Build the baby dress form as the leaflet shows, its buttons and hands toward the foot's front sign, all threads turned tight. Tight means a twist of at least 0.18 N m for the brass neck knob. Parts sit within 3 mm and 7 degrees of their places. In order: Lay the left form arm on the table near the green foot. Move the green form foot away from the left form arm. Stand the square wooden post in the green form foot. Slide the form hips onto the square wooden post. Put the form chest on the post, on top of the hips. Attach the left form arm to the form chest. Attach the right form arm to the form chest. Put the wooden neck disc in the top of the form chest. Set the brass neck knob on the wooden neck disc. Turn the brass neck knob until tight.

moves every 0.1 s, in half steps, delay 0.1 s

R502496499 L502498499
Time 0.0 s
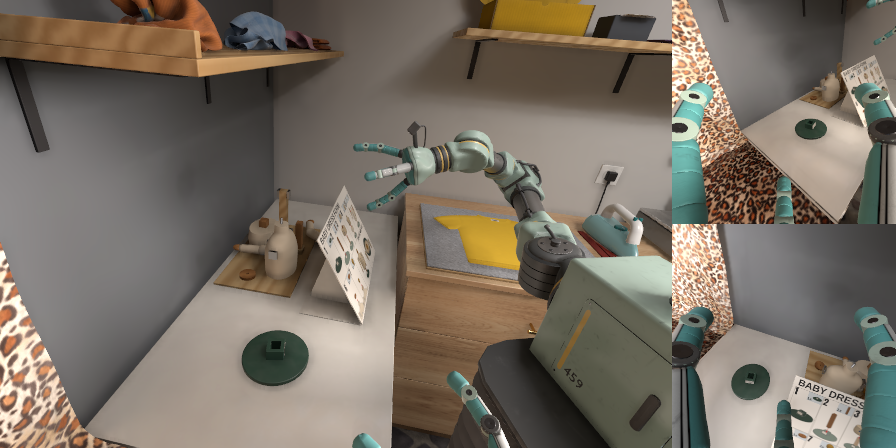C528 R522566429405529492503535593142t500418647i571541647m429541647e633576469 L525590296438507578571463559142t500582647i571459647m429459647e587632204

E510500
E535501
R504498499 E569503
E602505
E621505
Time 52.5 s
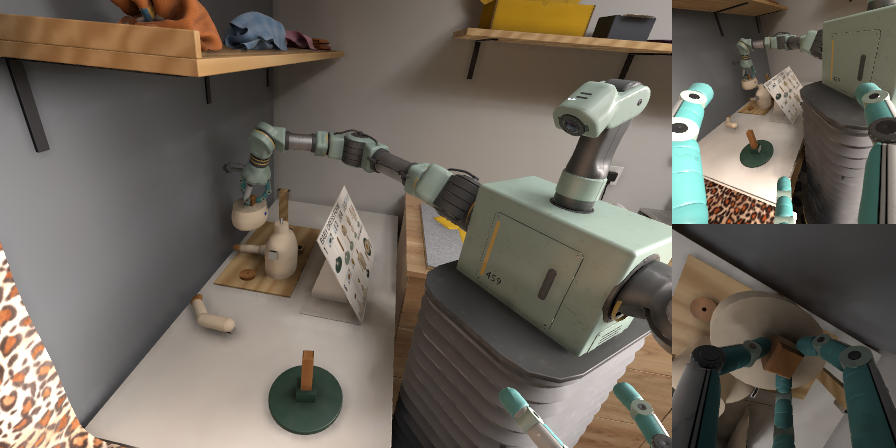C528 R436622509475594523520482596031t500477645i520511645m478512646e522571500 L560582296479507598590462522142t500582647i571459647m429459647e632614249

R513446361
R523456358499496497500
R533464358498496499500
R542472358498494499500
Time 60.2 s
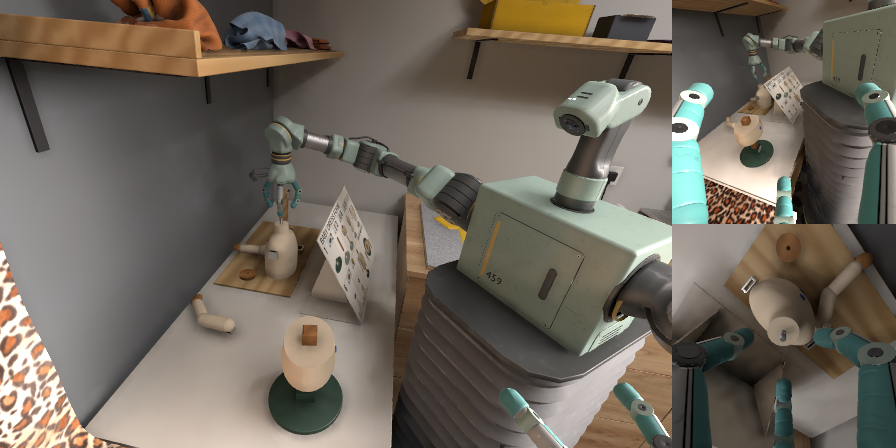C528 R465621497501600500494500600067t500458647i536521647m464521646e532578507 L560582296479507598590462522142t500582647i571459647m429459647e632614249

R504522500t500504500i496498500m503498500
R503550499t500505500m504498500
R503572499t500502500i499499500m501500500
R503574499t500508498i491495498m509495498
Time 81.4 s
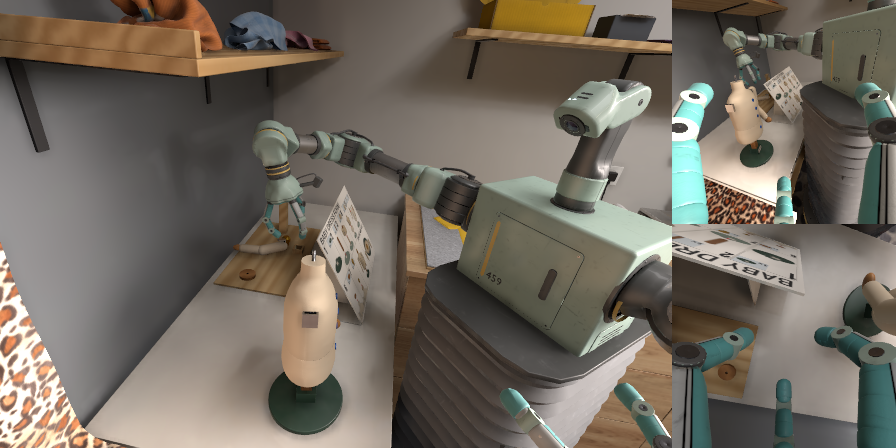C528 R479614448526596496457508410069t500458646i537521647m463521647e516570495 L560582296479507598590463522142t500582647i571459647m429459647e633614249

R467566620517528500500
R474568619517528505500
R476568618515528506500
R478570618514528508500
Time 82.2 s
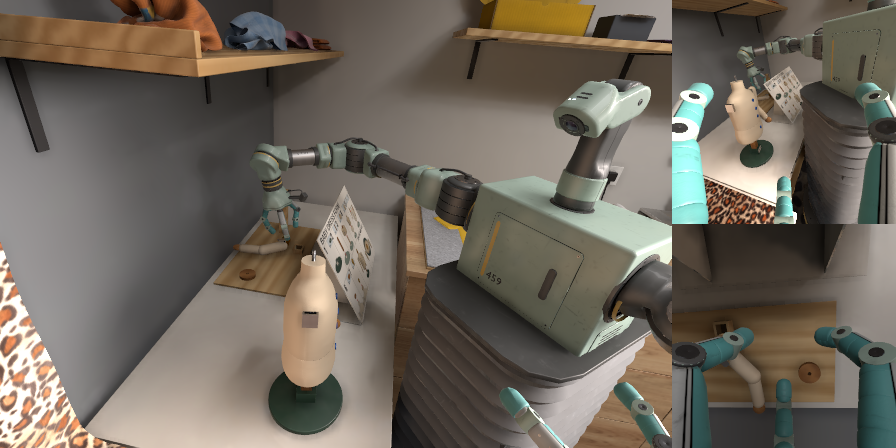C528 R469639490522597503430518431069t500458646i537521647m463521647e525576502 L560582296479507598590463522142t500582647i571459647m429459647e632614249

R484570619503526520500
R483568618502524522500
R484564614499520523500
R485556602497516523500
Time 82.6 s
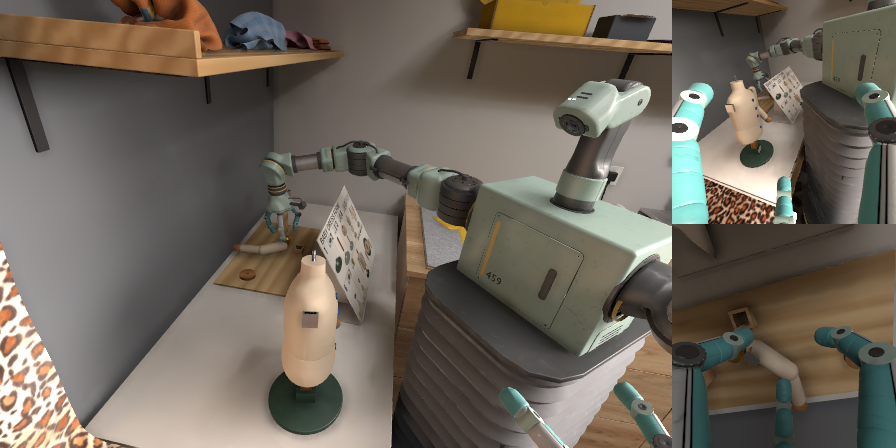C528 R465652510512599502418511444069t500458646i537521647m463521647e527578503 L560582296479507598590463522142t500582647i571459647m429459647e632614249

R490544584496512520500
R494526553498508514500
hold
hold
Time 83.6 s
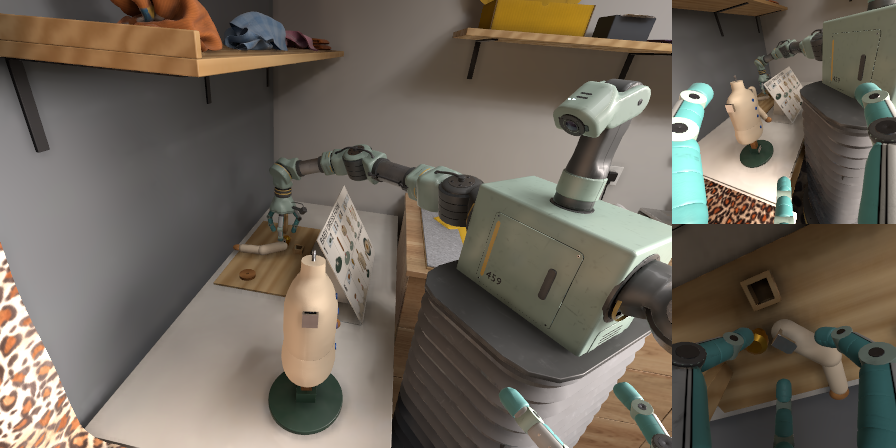C528 R462661526500600500413500451069t500458646i537521647m463521647e525581502 L560582296479507598590462522142t500582647i571459647m429459647e632614249

hold
hold
R503518499t500504500i496498500m504498500
R504540501t500505500
R504556501i496498500m504498500
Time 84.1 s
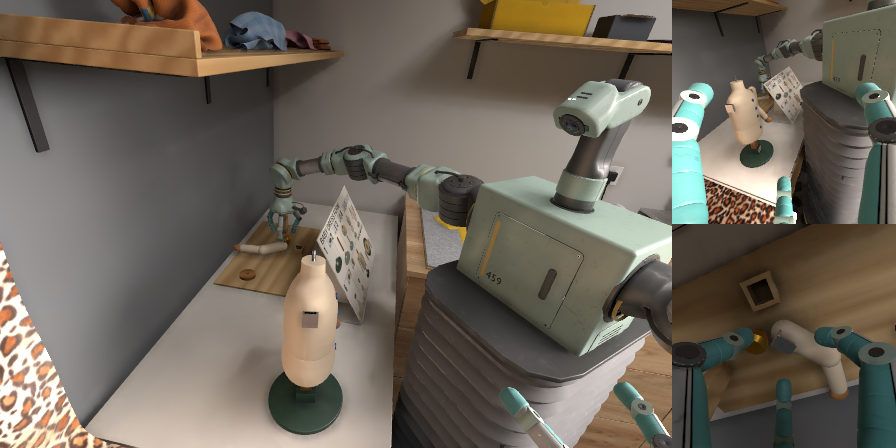C528 R462661526500600500413500452068t500458646i537521647m464521647e525581502 L560582296479507598590463522142t500582647i571459647m429459647e632614249

R504556501i496498499m504498499
R502548501t500506499i492495498m508495498
R502536501t500502500i498499500m502499500
R503520499t500499500i501501501m499501501
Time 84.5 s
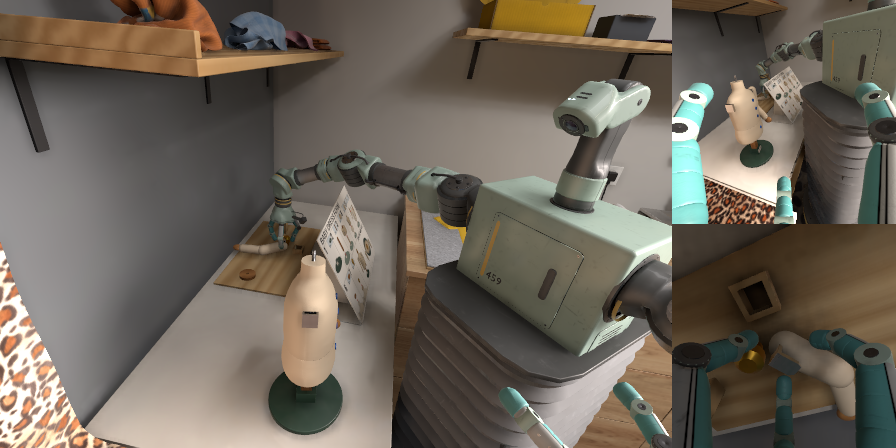C528 R463671527500600500413500451056t500464646i531518646m469518646e522586499 L560582296479507598590462522142t500582647i571459647m429459647e632614249

hold
hold
hold
hold
Ri498499501m502498501
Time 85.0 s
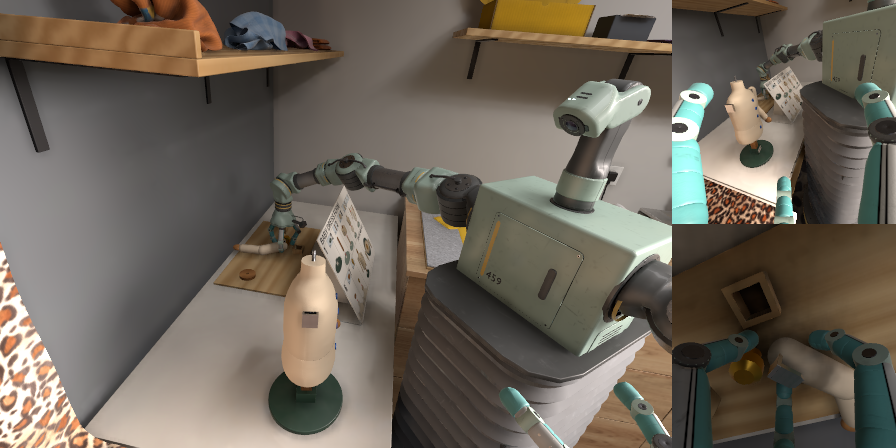C528 R463674527500600500413500451058t500463646i532518647m468519647e521587498 L560582296479507598590463522142t500582647i571459647m429459647e632614249

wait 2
Ri498499501m503499501
Ri498499501m503499501
Ri498499501
Ri498499501m502498501
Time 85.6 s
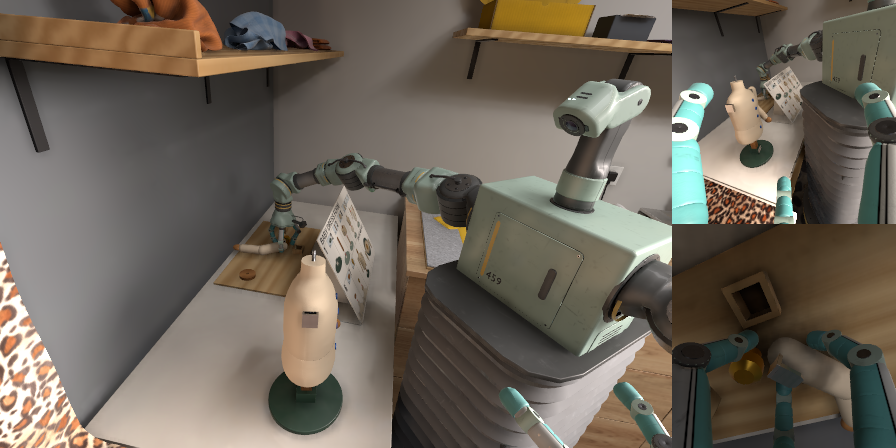C528 R463674527500600500413500451053t500463646i529517648m472517648e521587498 L560582296479507598590463522142t500582647i571459647m429459647e632614249

Ri498498501m502498501
Ri498498501m502498501
Ri498499501m503499501
R503498499i497499501m503499501
hold
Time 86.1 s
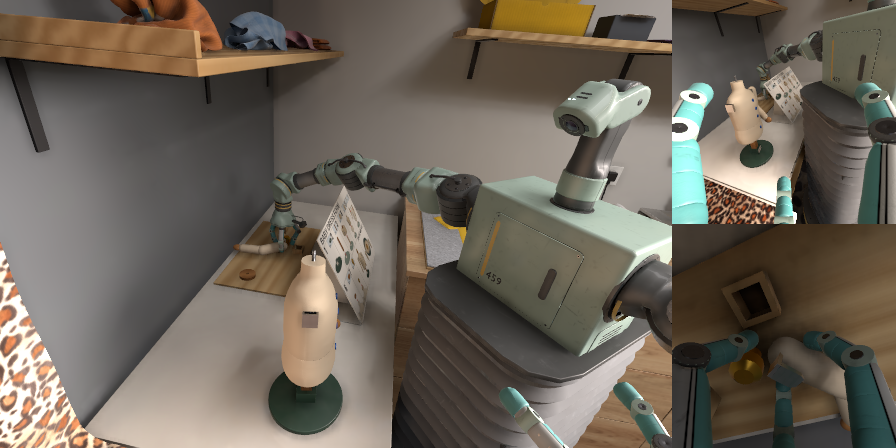C528 R463674527500600500413500451049t500463646i527515650m474515650e521587498 L560582296479507598590463522142t500582647i571459647m429459647e632614249

hold
R506470491i497499500m503499500
R509444484
R515416467i497500500m503500500
R521406454
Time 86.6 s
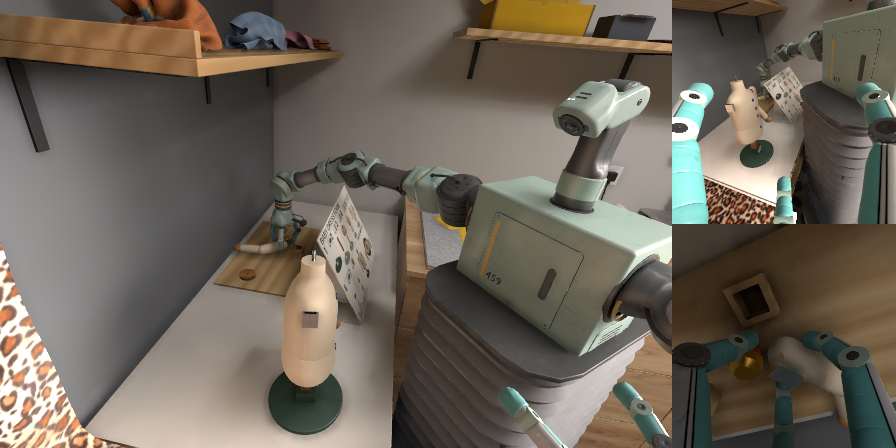C528 R463671526500600500413500451048t500463646i526515651m475514651e523585500 L560582296479507598590462522142t500582647i571459647m429459647e632614249

R524402441
R518402438
R497408438
R470414440498502499500
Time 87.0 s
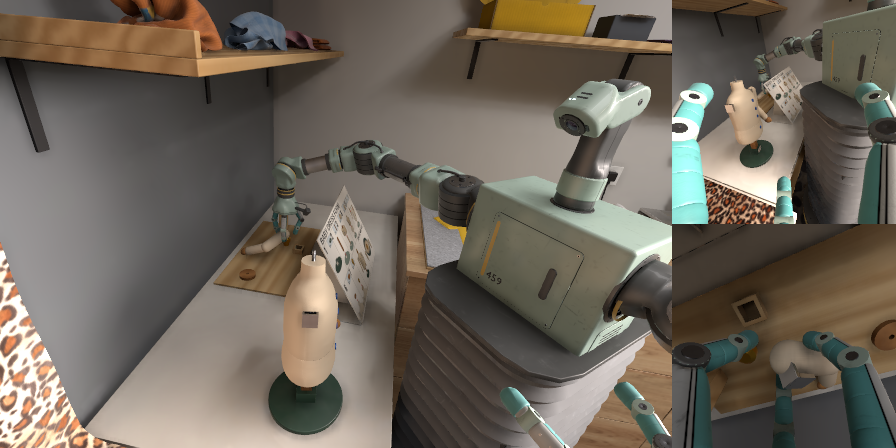C528 R466655517500600500413500451048t500463646i526515651m475514651e534577508 L561582296479507598590463522142t500582647i571459647m429459647e632614249

R439430443
R421444444
R413462448
R414474450
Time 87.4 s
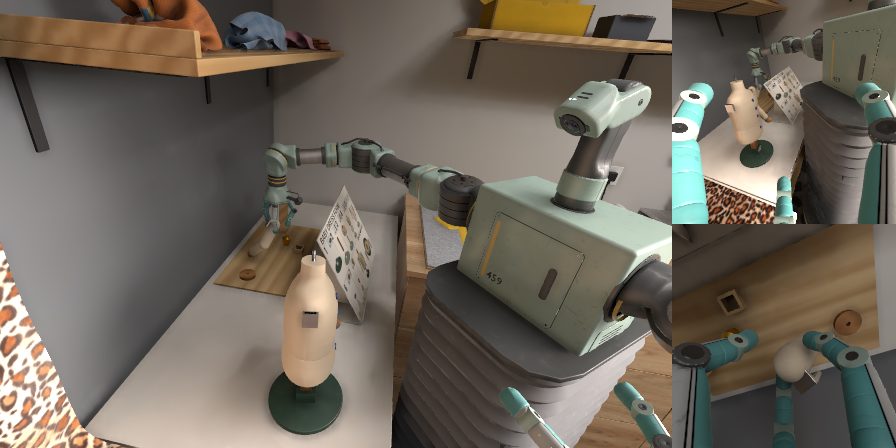C528 R458643507500600500412500452048t500463646i526515651m475514651e528577504 L560582296479507598590463522142t500582647i571459647m429459647e632614249

R422486453
R432490460
R452476470
R473460482
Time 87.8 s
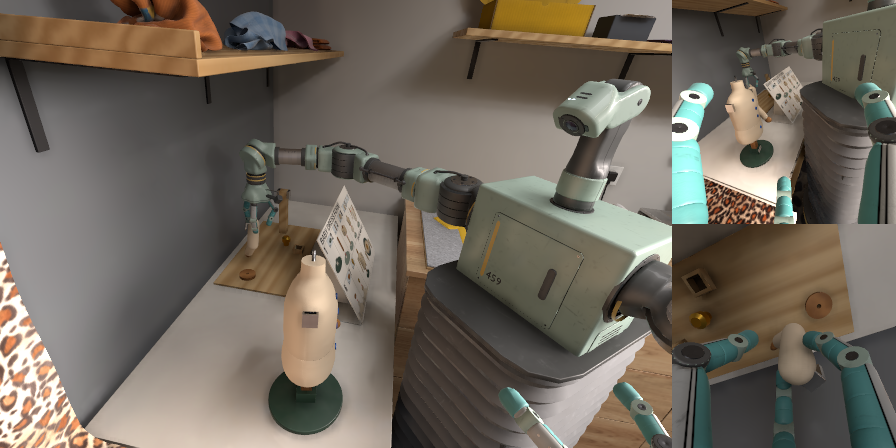C528 R443640499500600499412500452048t500463646i526515651m475514651e513579492 L560582296479507598590462522142t500582647i571459647m429459647e632614249

R490460494
R499474497
hold
hold
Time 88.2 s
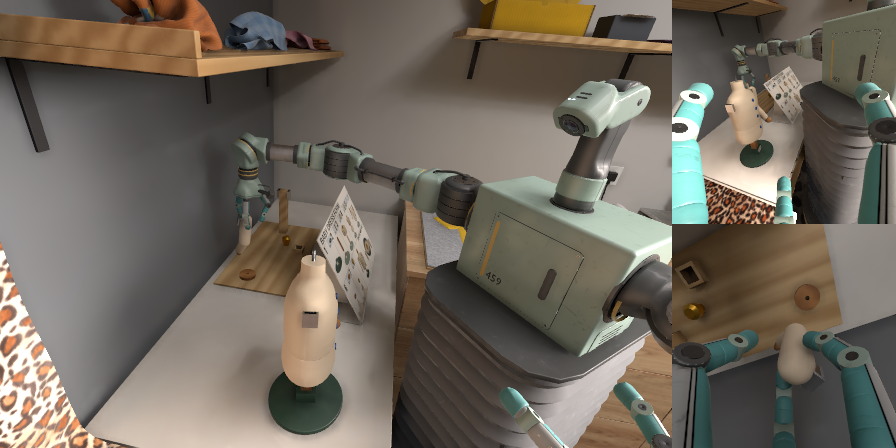C528 R439635497500600499412500452048t500463646i526515651m475514651e509577487 L560582296479507598590463522142t500582647i571459647m429459647e633614249

hold
R503486475500482500500t500504500i488493495m512493495
R507476451500462500500
R514466417501436498500t500504501
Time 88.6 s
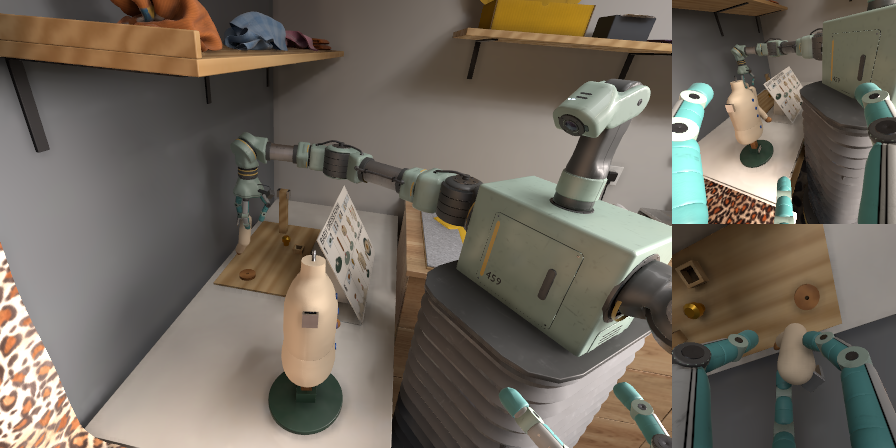C528 R439635496500600500413500451047t500463646i526514651m475513651e509577487 L560582296479507598590462522142t500582647i571459647m429459647e633614249

R521462394503420499500t500504501i491498497m510498497e507482505
R525460379503410499500t500505500m510499497e502478501
R528460373501406496500t500506500
R530462372501404496500t500506500
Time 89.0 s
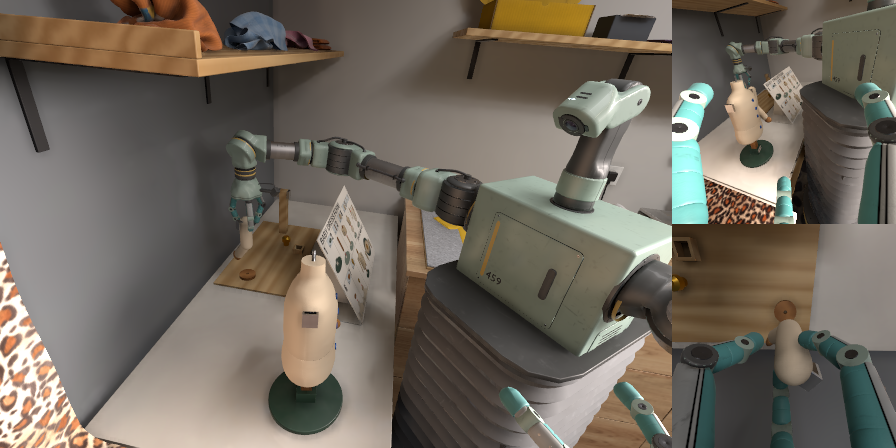C528 R441629480501600501442501419040t500469647i525511649m476510650e511574489 L560582296479507598590463522142t500582647i571459647m429459647e633614249

R528462371501404496500t500506500
R528464371503404499500t500506500
R526464372503404499500t500506499
R528464373503404499500t500506500
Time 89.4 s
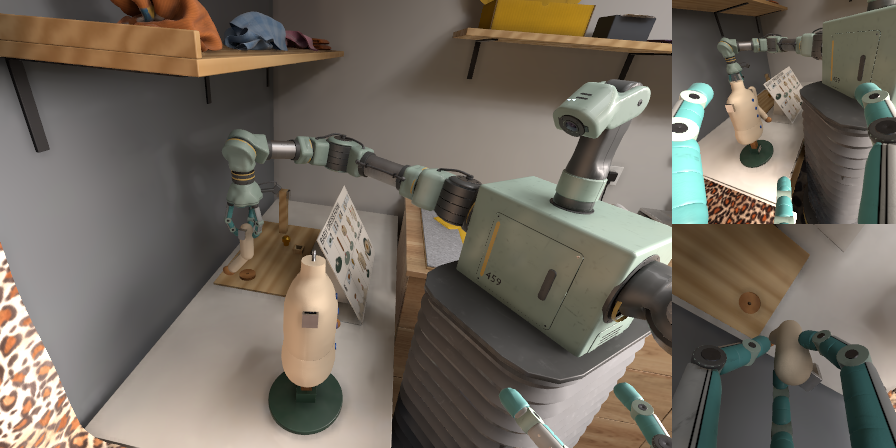C528 R446623458501600503495503400035t500477647i525511649m476510650e509571486 L560582296479507598590463522142t500582647i571459647m429459647e632614249

R527462373503406499500t500506500
R530462372503406499500t500505500
R530464372502404501500t500506500
R529466374502404501500t500506500
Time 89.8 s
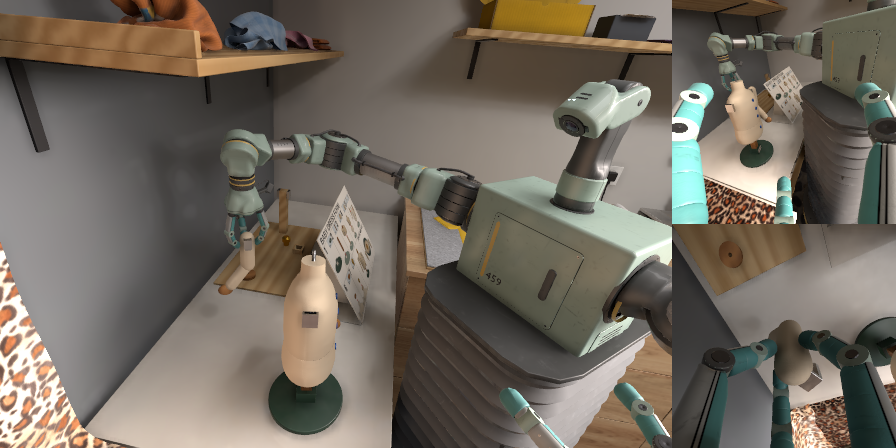C528 R450617436499600506550505414031t500484647i525511649m476510650e503567479 L560582296479507598590463522142t500582647i571459647m429459647e632614249

R531464375502404501500t500504498i485495494m515495494
R533464375504404501500t500508495i478491490m522491490
R533464375503404503500t500512493i473487487m527487486
R535466376501404503500i474489488m527489487
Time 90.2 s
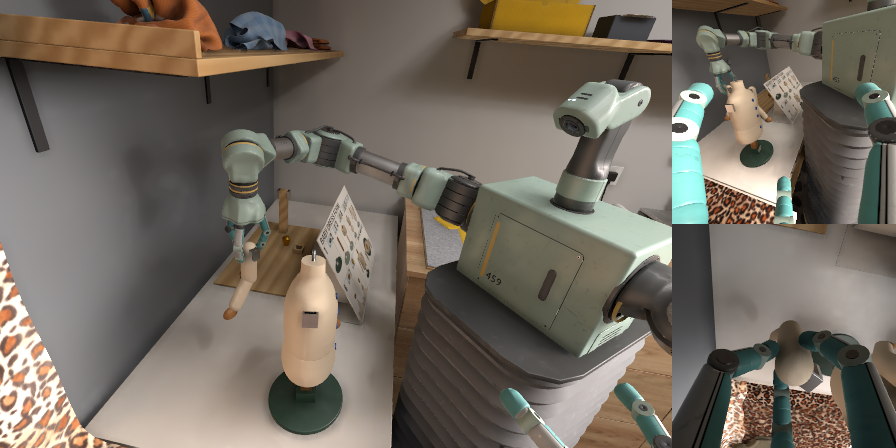C528 R455612414495600506589507455028t500486647i525511649m476510649e498561468 L560582296479507598590463522142t500582647i571459647m429459647e632614249

R537466377501406503500t500511494
R539466378499406502500
R540466378501404503500
R542466379499404504500
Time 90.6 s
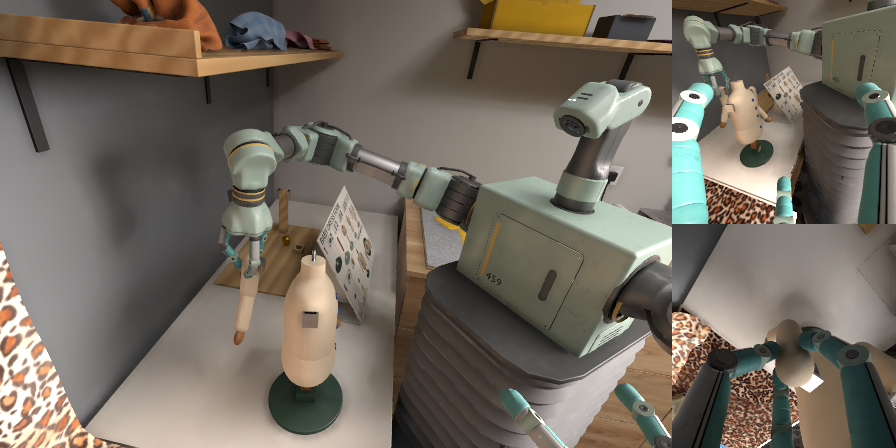C528 R461606392491600503599508511027t500487646i524510649m476509649e494556454 L561582296479507598590463522142t500582647i571459647m429459647e633614249

R547468379499404504500
R552470383499404504500
R555472384499404502500
R562474389499404502500
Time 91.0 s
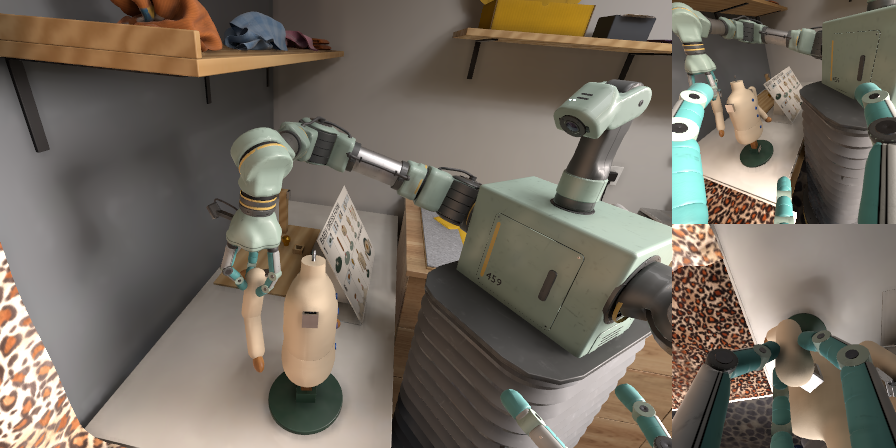C528 R468601370489599497577510563027t500487646i524510649m476509649e492551440 L561582296479507598590463522142t500582647i571459647m429459647e633614249

R568476391497404501500i474490488m527491487
R574480396497406503500
R579484400495408502500
R576492412496414500500
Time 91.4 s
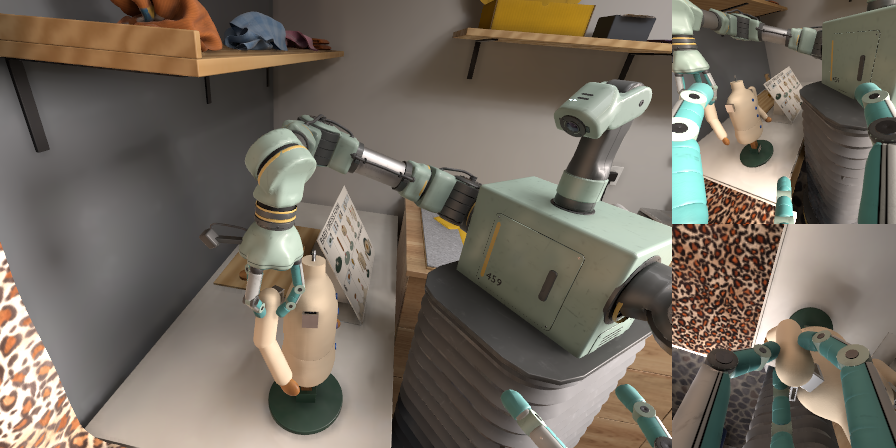C528 R479597351491599491530511595027t500487646i524510649m477509649e492547426 L561582296479507598590463522142t500582647i571459647m429459647e633614249

R568498428498426499500
R544500455498452499500
hold
hold
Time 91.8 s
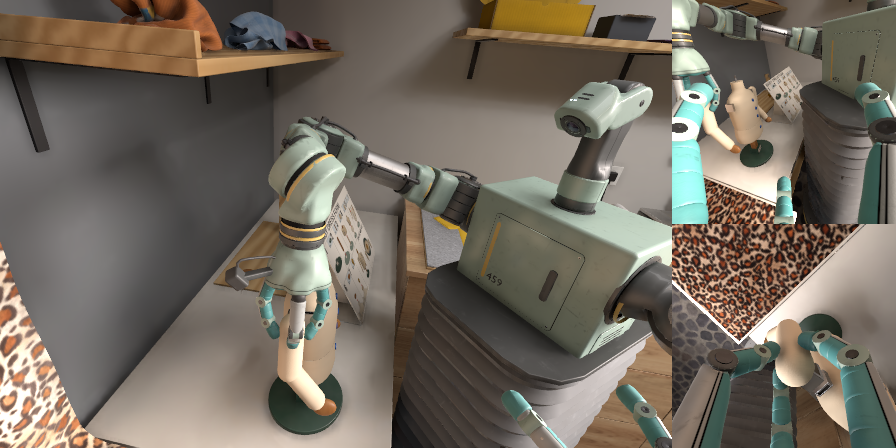C528 R491597337496599487485512598027t500487646i524510649m477509649e493546415 L561582296479507598590463522142t500582647i571459647m429459647e633614249

hold
hold
hold
hold
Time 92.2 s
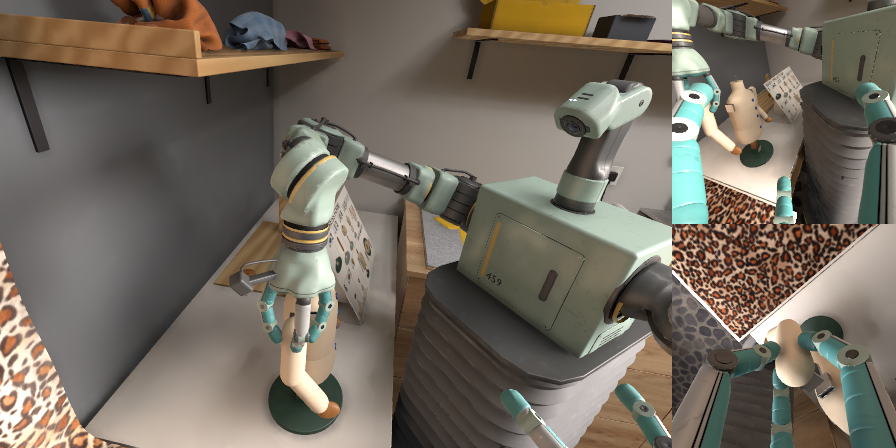C528 R492597336497599486483513598027t500487646i524510649m477509649e493546414 L561582296479507598590463522142t500582647i571459647m429459647e632614249

R502498505t500510495i473491488m527492487
R501498507
hold
hold
hold
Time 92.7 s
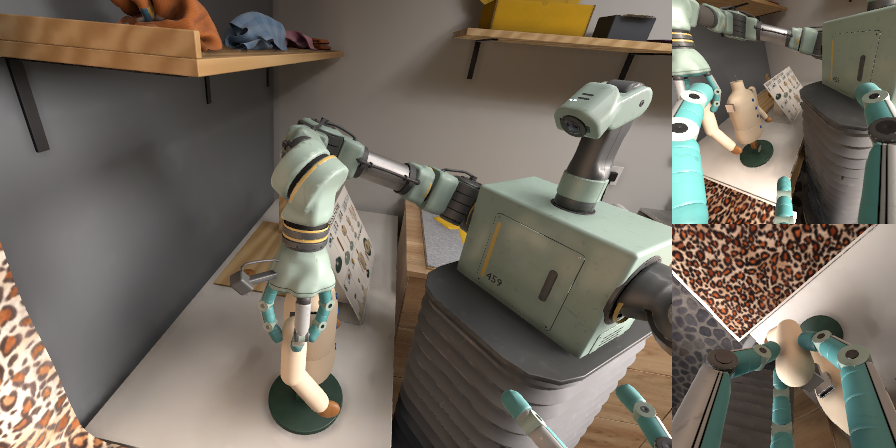C528 R492597336497599486483513598027t500487646i524511649m477510649e493546415 L561582296479507598590463522142t500582647i571459647m429459647e633614249

R504500512
R507502520
R508502527
R510502528
R510502528
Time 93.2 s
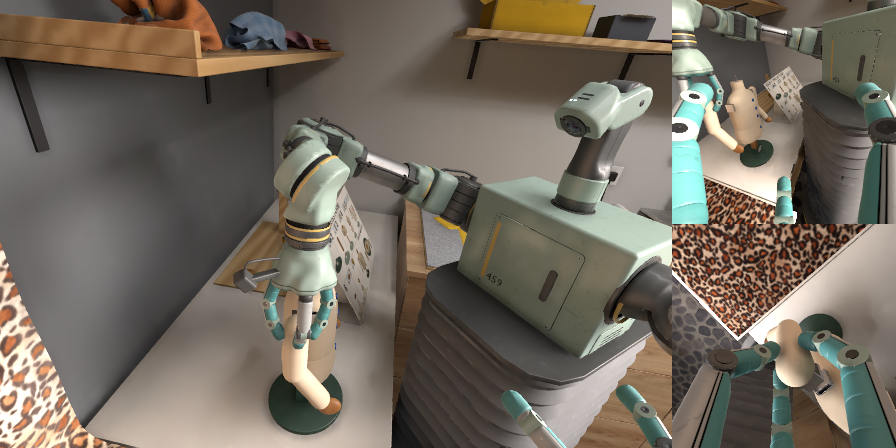C528 R492597339496599486483513598027t500487646i524511649m477510649e493547417 L561582296479507598590463522142t500582647i571459647m429459647e633614249

R510502528498502499500
R510502528t500509495i473492488m528492487
R510502528
R510504528501502498500
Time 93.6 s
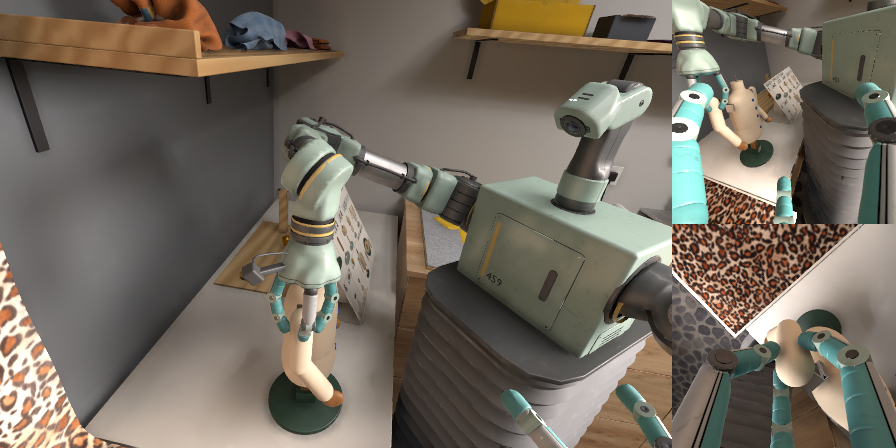C528 R494598343496599486484514598027t500487646i524511649m477510649e492548422 L561582296479507598590463522142t500582647i571459647m429459647e633614249

R510504528
R510502528
R511502526
R508506523
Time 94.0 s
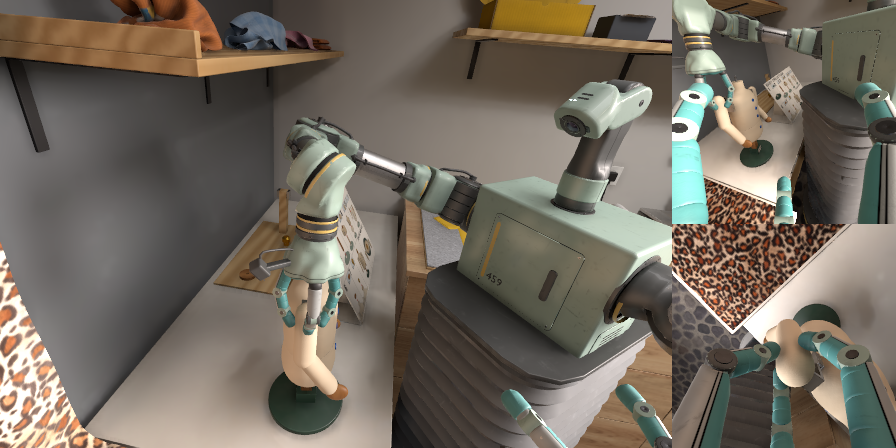C528 R495599347497599486484513598027t500487645i524511649m477510649e492548426 L561582296479507598590463522142t500582647i571459647m429459647e633614249

R507510516
R503518508
R503522503
R502528501
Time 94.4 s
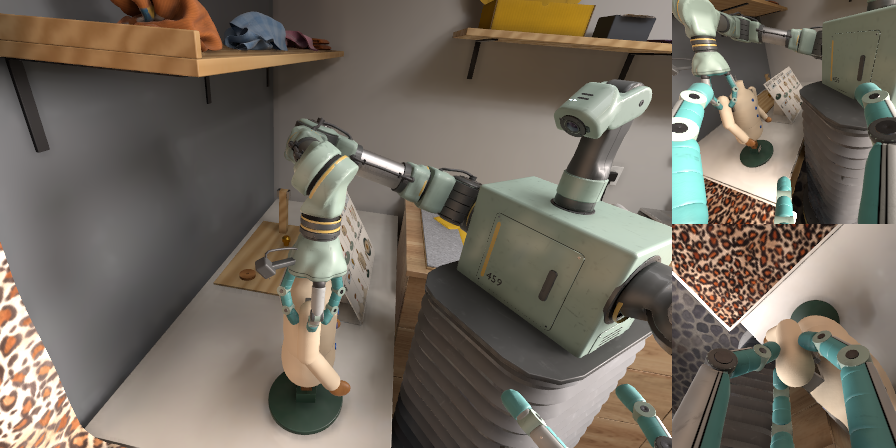C528 R497601350497599486484513598027t500487645i524511649m477510649e491550428 L561582296479507598590463522142t500582647i571459647m429459647e633614249

R500530500
R501528498t500508497i472492488
R501522496502500501500
R504514491504500500500
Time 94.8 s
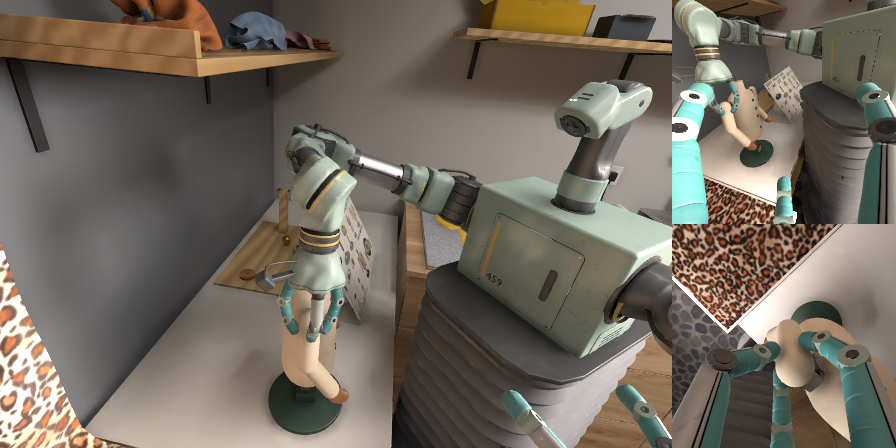C528 R496606349497599486485513598027t500487645i524511649m477510649e490553428 L561582296479507598590463522142t500582647i571459647m429459647e633614249

R503510486506498500500
R503508482509498499500
R501508481510498502500
R503506482510498502500
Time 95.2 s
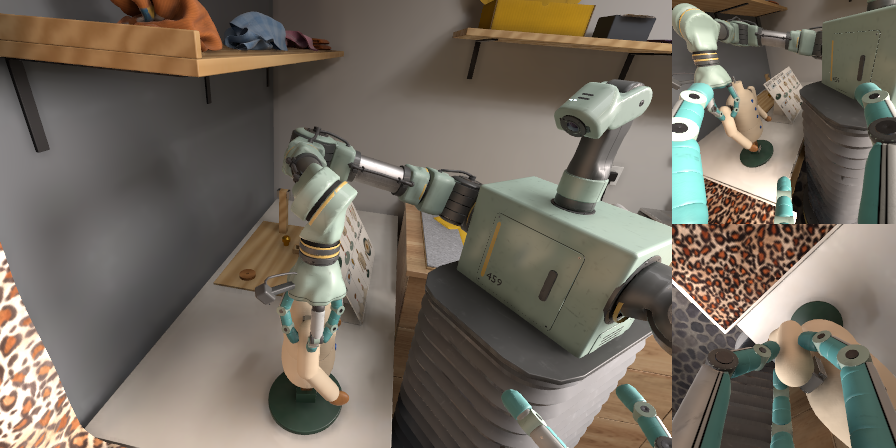C528 R497609347497599490484510598027t500487646i524511649m477510649e490553423 L561582296479507598590463522142t500582647i571459647m429459647e633614249

R502506484508498501500
R502504490506498500500
hold
hold
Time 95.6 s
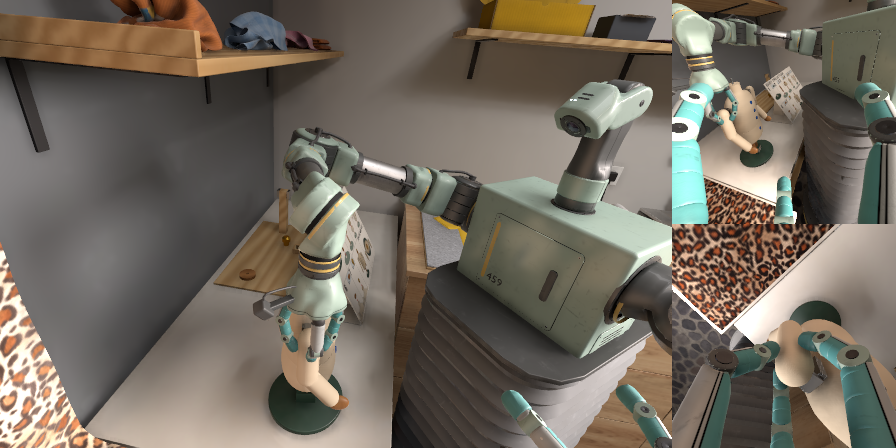C528 R497610344497600495483504598027t500487646i524511649m477510649e491552417 L561582296479507598590463522142t500582647i571459647m429459647e633614249

hold
Rt500506497i480492492m522494491
R501494503t500502499i492498498m508498498
R503478503t500499500i500501500m499500500
R502462505t500498500i501502500m498501500
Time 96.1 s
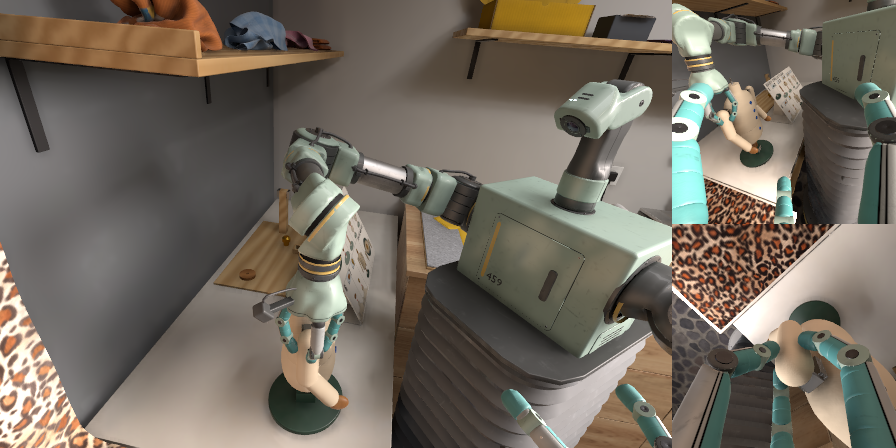C528 R497610344497600496482503598028t500486646i525510649m476510649e491552416 L561582296479507598590463522142t500582647i571459647m429459647e633614249

R502448505t500497500i502502500m498502500
R500444506501500498500t500496500i503502499m497502499
R477446510507504492500t500486500i507505498m494506498
R446454517516510487500t500478500i511509498m489509498
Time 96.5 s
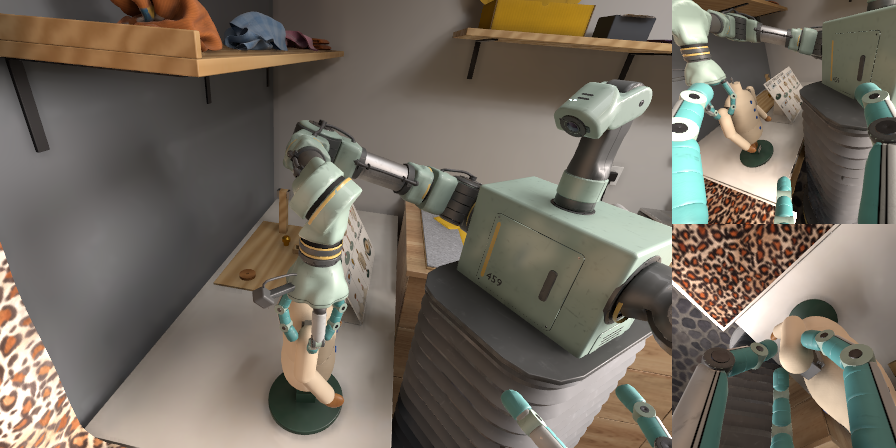C528 R497603344497600496482504598035t500483646i527513649m473511649e493547417 L561582296479507598590463522142t500582647i571459647m429459647e633614249

R411460533525518482500t500473500i516512498m485512498
R394468550529522477500t500477500i515510499m486510499
R391478572528526479500i508505499
R401492591525528482500
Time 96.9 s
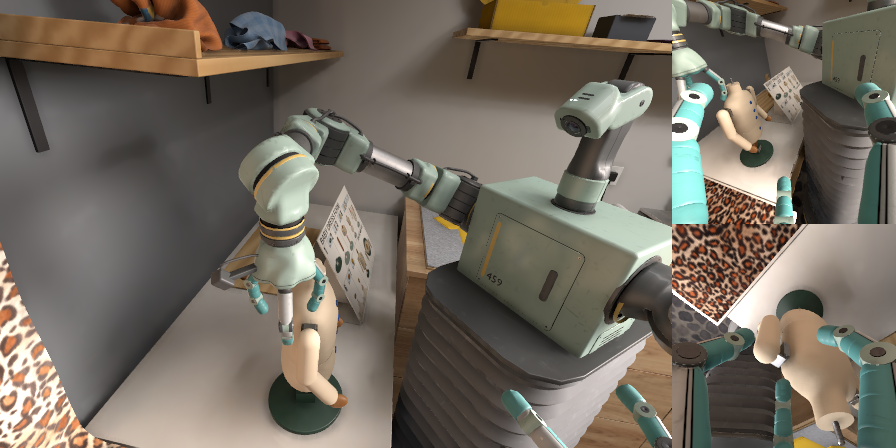C528 R485596349507599508491493599077t500455647i542524647m460523647e496541413 L561582296479507598590463522142t500582647i571459647m429459647e633614249

R416510611522532489500
R430526620518532492500
R445538626516534498500
R453546628513534501500
